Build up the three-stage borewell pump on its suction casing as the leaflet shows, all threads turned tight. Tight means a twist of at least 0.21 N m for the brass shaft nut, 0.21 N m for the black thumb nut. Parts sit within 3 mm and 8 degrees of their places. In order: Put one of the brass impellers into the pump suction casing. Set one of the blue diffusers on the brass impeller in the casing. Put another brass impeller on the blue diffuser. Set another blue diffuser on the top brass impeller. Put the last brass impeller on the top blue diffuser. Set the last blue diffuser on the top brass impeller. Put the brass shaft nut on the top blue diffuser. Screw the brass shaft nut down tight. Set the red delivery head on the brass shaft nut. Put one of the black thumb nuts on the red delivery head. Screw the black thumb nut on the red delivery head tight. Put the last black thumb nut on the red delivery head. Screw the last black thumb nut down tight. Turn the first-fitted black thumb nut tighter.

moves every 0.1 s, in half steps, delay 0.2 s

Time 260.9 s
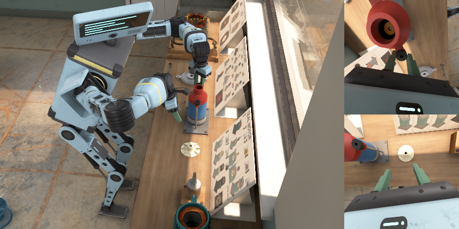C543 R507784554534594502504500400060e452720487 L532791619500600500428500570028e507747691

L499500502500512500500
L499500502500512500500
L499500502500512500500
L499500502500520500500
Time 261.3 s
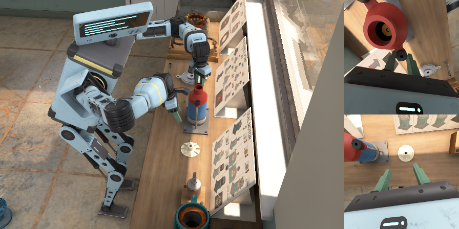C543 R507784554534594502504500400060e452720487 L532791619500600500435500576028e507747691

L499500502500530500500
L499500502500534500500
L500500500500534500500
L500500500500534500500
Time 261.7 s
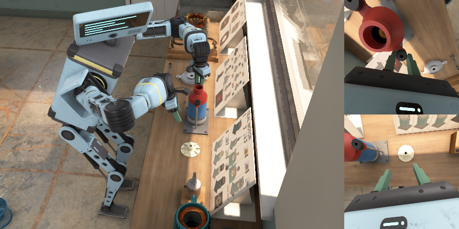C543 R507784554534594502504500400060e452720487 L532791619500600500449500586028e507748691

L499500502500534500500
L499500502500526500500
L499500502500518500500
L500500500500514500500
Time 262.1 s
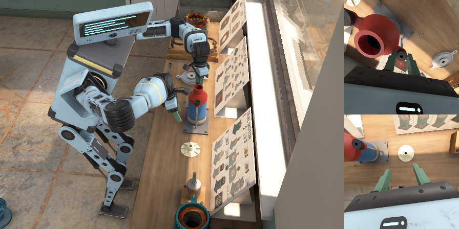C543 R507784554534594502504500400060e452720487 L532791619500600500472500596028e507748691

L500500500500512500500
L500500500500498500500
hold
hold
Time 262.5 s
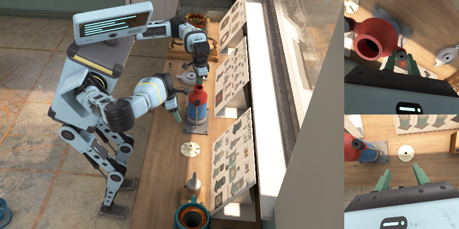C543 R507784554534594502504500400060e452720487 L532791619500600500479500598028e507748691

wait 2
L500500500500506500500
L500500500500514500500
L500500500500520500500
L500500500500520500500
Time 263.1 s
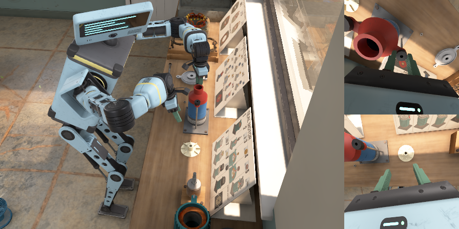C543 R507784554534594502504500400060e452720487 L532791619500600500479500598028e507748691

hold
L500500500500506500500
hold
hold
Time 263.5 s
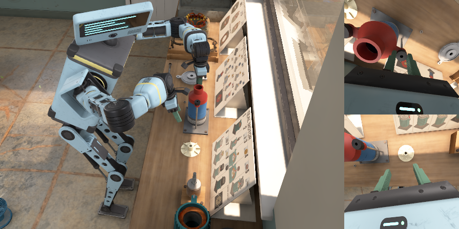C543 R507784554534594502504500400060e452720487 L532791619500600500489500599028e507748691

R500500500500500500482 L500498500500502500510
R502500501500498500500 L500498500500502500507
R504498506499482502500 L500496500
R507496514498462504500 L500496500
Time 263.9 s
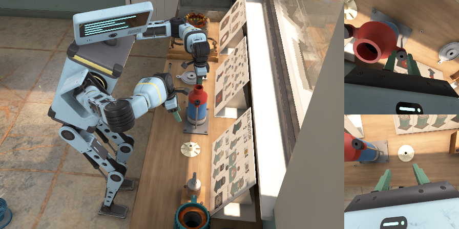C543 R507784554534594502504500400052e452720487 L532791619500600500490500600035e507748691

R512494522500440504500 L500494500
R516492530500422506500 L499488502500498500500
R518490531495414507500e524508514 L497472507499486502500
R518490531493410506500e532506522 L494460515498468504500
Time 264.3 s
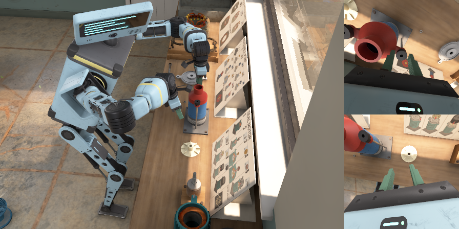C543 R509783557530595510531500405042e453722486 L532790619500600500491500600035e507748691

R518490529494410504500e535508525 L488470525497440507500
R518492529494410504500e540510529 L484490534495416511500
R519492527493410501500e544512535 L482500538494406510500
R517492526491410501500e544510540 L482500538492406510500
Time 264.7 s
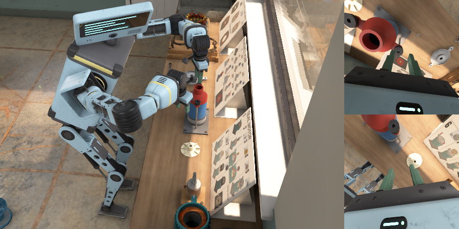C543 R512781564514597521582500443042e459724491 L531784622497600498466501594035e507745694

R518492525492412499500e544504546 L482500538491406507500
R518490525493412497500 L485498537489406506500
R519492523491410496500 L487500538488404504500
R521492524491410494500 L489502539488404502500
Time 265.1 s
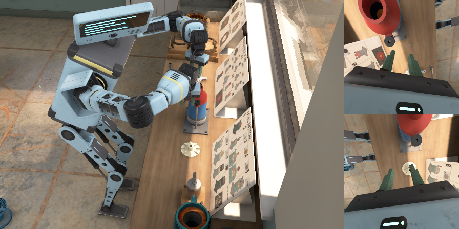C543 R516779570498598519600500507042e469726499 L527784630495599489413501550035e503746706

R523490524494410493500 L489500539489406500500e464494563
R523492524494412493500 L489498539487406499500
R523490524495412491500 L490498539488404497500
R523492522496410490500e520498541 L490500541490404494500
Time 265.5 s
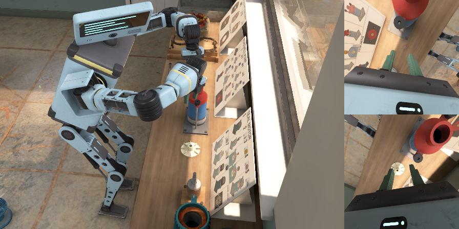C543 R521777575492599509574500568042e477727510 L524784638505598480402501481035e496747720

R525490523498410488500e514496534 L491498544490406492500
R524492525500412489500e515502532 L489498543492408493500
R523502524499416491500e515510528 L492500536496424494500
R521512522501426492500e511510520 L497498524499446493500
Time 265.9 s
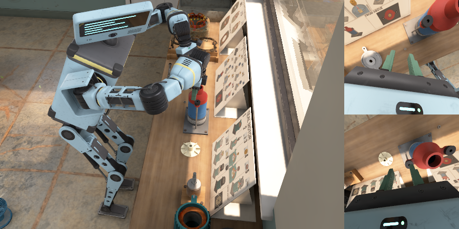C543 R526774580495600501516500599042e482727519 L522784647524595482438500421035e488747730

R514530514502454494500 L497502514499472497500
R504536506 L498500504
R500526500
R501508498500500500500
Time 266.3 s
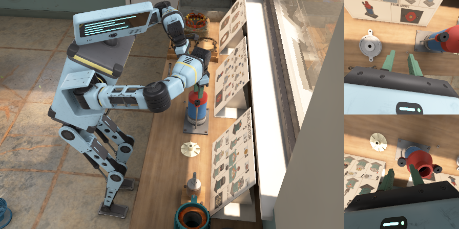C543 R530777584500600500465500594042e484730523 L521784653533594491475500403035e487746732

hold
hold
R497516501
R497530501
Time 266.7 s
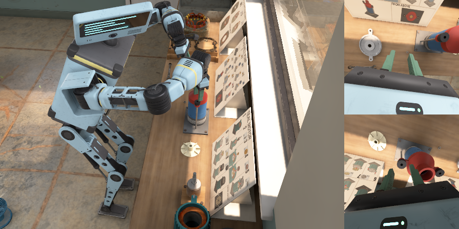C543 R530780584500600500464500593042e484732523 L521784653533594491476500403035e487746732

R498532499
R498526499
R498522499
R500520500
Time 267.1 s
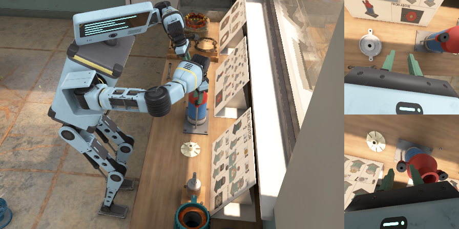C543 R530786584500600500464500593042e485734522 L521784653533594491476500403035e487746732

R500512500
hold
hold
R500500500501498498460
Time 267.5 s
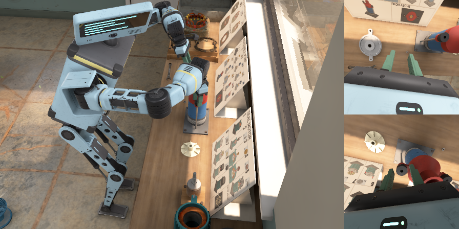C543 R530789584500600500464500593042e485736522 L521784653533594491475500403035e487746732

R500500500500498500460
R500500500500500500460
hold
R500500500500508500500
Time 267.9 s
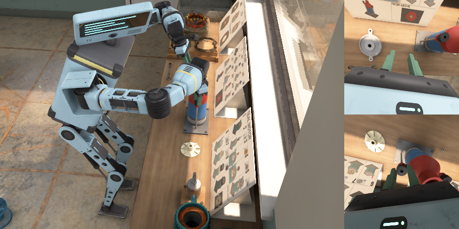C543 R530789584500600500463500593029e485736521 L520784653533594491475500403035e487746732

R500500500500542500500
R500500500500578500500
R500500500499596502500e498484504
R500500500499600502500
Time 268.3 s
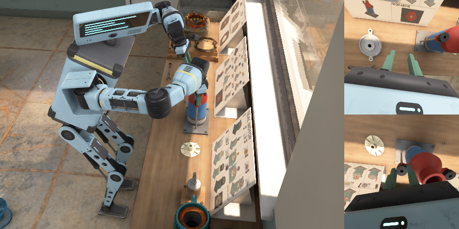C543 R530789584500600500484500599028e485736521 L521784653533594491475500403035e487746732

R500500500499602502500
R501500498499602502500
R501500498499600502500
R501500498499600502500
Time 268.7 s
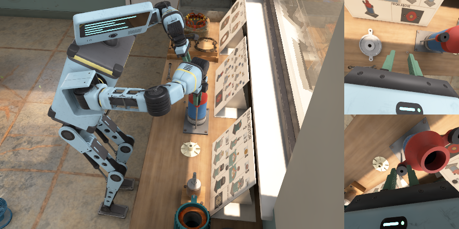C543 R530789585500600500555500583028e485733522 L521784653533594491476500403035e487746732

R501500498499600502500e497482503
R499500497499600502500
R499500497499602502500
R499500497498602504500 L500500500
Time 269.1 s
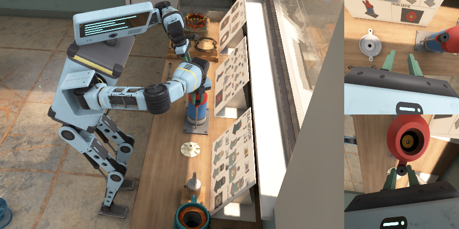C543 R530789585501600501597499523028e484731522 L521784653533594491475500403035e487746732

R497500497498600504500
R497500497498600504500e496482505
R497500497498602504500
R497500497498598504500
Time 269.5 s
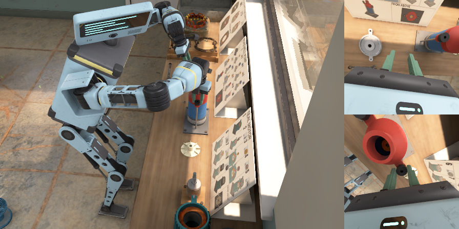C543 R530789585501600500587499451028e484729523 L521784653533594491475500403035e487746732

R496500498501574503500
R496500498501548503500
R496500498499528502500
R496500498499516502500
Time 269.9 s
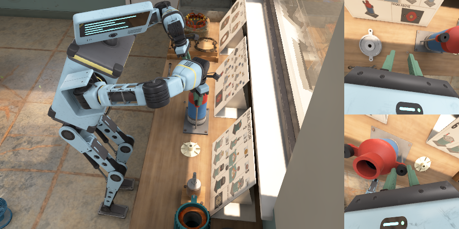C543 R530789585501600500543500410028e483726524 L521784653533594491475500403035e487746732

R496500498499512502500
R496500498499512502500
R496500498499512502500
R496500498499512502500e498492504
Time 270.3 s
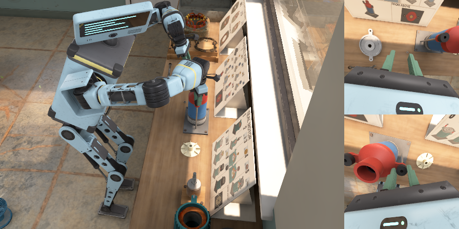C543 R530789585501600500531500405028e483725524 L521784653533594491475500403035e487746732

R496500498499512502500
R496500498499512502500
R496500498499512502500
R496500498499512502500
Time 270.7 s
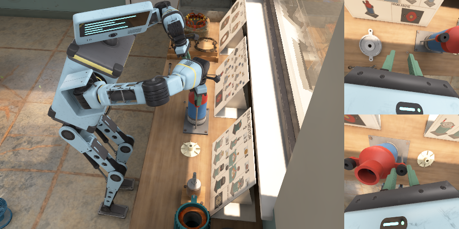C543 R530789585501600500522500403028e483724524 L521784653533594491476500403035e487745732

R496500498499512502500
R496500498499514502500
R496500498499522502500
R496500498499530502500
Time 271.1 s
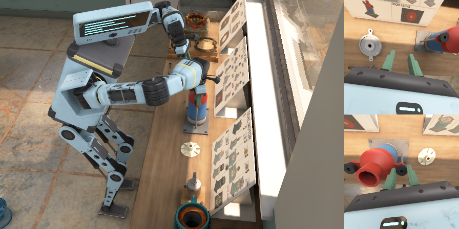C543 R530789584501600500513500401028e483724525 L521784653533594491476500403035e487746732

R496500498499534502500
R496500500499534502500
R496500500499536502500
R496500500499534502500
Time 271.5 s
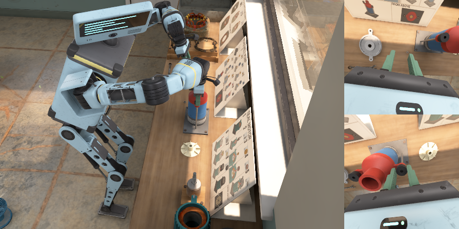C543 R530789584501600500492500400028e483723525 L521784653533594491475500403035e487746732

R496500500501526503500
R496500500501518503500
R496500500499514502500
R496500500500512500500
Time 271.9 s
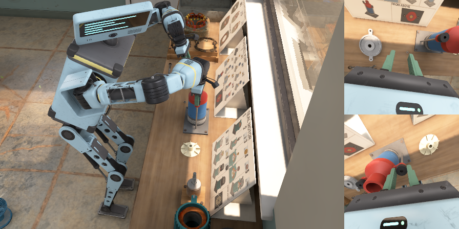C543 R530789584501600500471500404028e482722525 L521784653533594491475500403035e487746732

R496500500500512500500
R496500500499512502500
R496500500501512503500
R496500500501514503500
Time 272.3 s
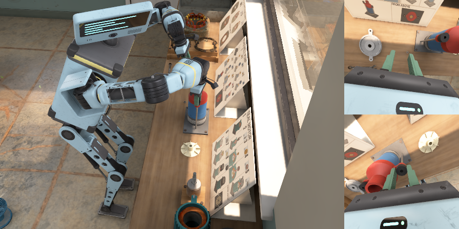C543 R530789584501600500463500407028e482721525 L521784653533594491475500403035e487746732

R496500500499514502500e498494504
R496500500499512502500
R496500500499512502500
R496500500499512502500
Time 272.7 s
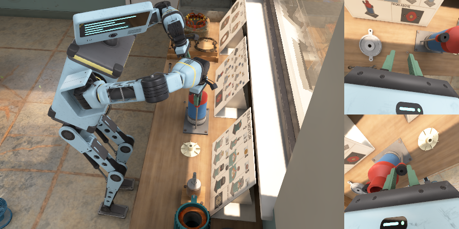C543 R530789584501600500455500411028e482721526 L521784653533594491476500403035e487746732

R496500500499514502500
R496500500499514502500
R496500500499512502500
R500500500500498500500
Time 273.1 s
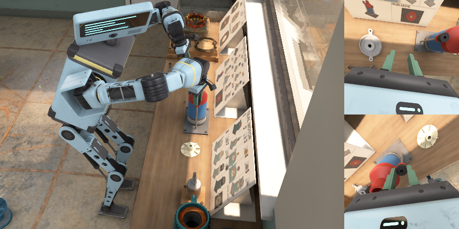C543 R530789584501600500447500415028e482720526 L521784653533594491476500403035e487746732

hold
hold
hold
hold
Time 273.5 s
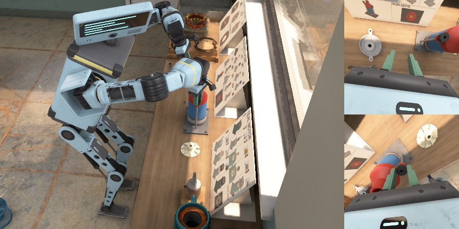C543 R530789584501600500447500415028e482720526 L521784653533594491475500403035e487746732

R498500499500506500500
R500500500500514500500
R500500500500518500500
R500500500500520500500
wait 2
